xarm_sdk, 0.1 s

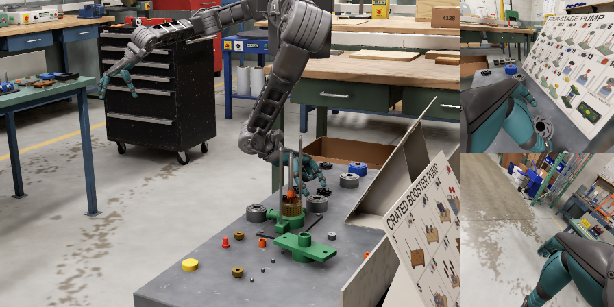R 612 -174 207, 0 0 -100, 100 0 0, 96, tips 15 -12 123, 21 106 124, 4 106 125, -13 107 122. L 5 443 63, -45 41 -80, 67 74 0, 47, tips 15 -4 125, 15 -89 126, 7 -43 74, -10 -40 66. Base. Camera 277 2028 663, -3 -95 -30, -100 4 -2
right.set_servo_cartesian([611.6, -173.6, 207.5, -179.9, 0.0, 90.0])
right.set_gripper_position(850)
right.move_thumb(14.9, -12.0, 123.1)
right.move_index(21.1, 105.6, 124.2)
right.move_middle(3.9, 106.3, 125.3)
right.move_ring(-12.6, 106.7, 121.6)
left.set_servo_cartesian([4.6, 443.3, 63.4, -179.7, -37.3, 137.5])
left.set_gripper_position(414)
left.move_thumb(15.4, -4.5, 124.6)
left.move_index(15.4, -89.1, 125.7)
left.move_middle(6.6, -43.3, 74.1)
left.move_ring(-10.1, -40.3, 65.8)
base.move(0.0, 0.0, 0.0)

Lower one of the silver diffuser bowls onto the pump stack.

right.set_servo_cartesian([612.0, -173.7, 207.6, -180.0, 0.0, 90.0])
left.set_servo_cartesian([-1.0, 444.2, 56.5, -179.5, -37.0, 137.0])
left.set_gripper_position(416)
left.move_thumb(15.4, -3.9, 124.4)
left.move_index(15.4, -89.2, 125.7)
left.move_middle(6.6, -43.0, 73.5)
left.move_ring(-10.1, -40.3, 65.9)
base.move(-0.1, -0.2, 0.0)
